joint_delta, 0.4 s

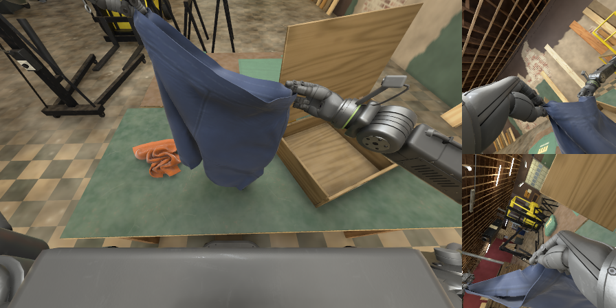R joints 21 75 -20 138 63 -15 128, 444 -131 473, 12 98 17, 95 -7 -30, 0, tips 14 47 102, 20 38 104, 4 33 101, -8 36 47, -18 35 43. L joints 82 63 -44 106 137 -54 -30, 452 148 605, 18 -69 -70, -19 68 -71, 0, tips 12 -33 105, 18 -43 106, 3 -42 107, -10 -38 102, -23 -39 92. Torso joints 801. Base. Head 0 56. Camera 124 0 679, 56 0 -83, 0 -100 0

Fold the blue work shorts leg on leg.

R578448480502406387485500t507535470i492480488m498486489r500500500l500499501 L489552484536451555535500t509454465i497526484m503517489r500500500l500499500 B500500500
